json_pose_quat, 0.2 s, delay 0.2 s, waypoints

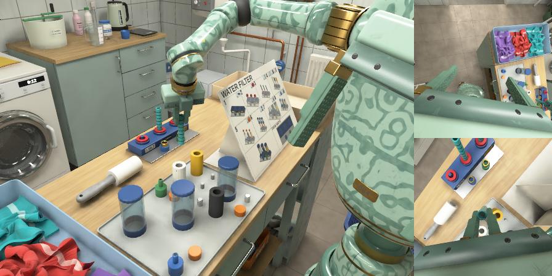R 398 -445 184, -5 -31 -95, -100 9 2, 18. L 467 176 442, 41 -7 -91, 13 -98 13, 110. Base. Camera 670 315 598, -37 -78 -51, -91 41 3
{"right": {"position": [0.398, -0.445, 0.184], "rotation": [0.123, 0.666, -0.729, 0.100], "gripper": 0.018}, "left": {"position": [0.467, 0.176, 0.442], "rotation": [0.053, 0.974, 0.076, 0.209], "gripper": 0.110}, "base": [0.000, 0.000, 0.000]}

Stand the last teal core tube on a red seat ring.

{"right": {"position": [0.424, -0.493, 0.176], "rotation": [0.122, 0.666, -0.728, 0.105], "gripper": 0.012}, "left": {"position": [0.466, 0.177, 0.442], "rotation": [0.050, 0.974, 0.077, 0.208]}}
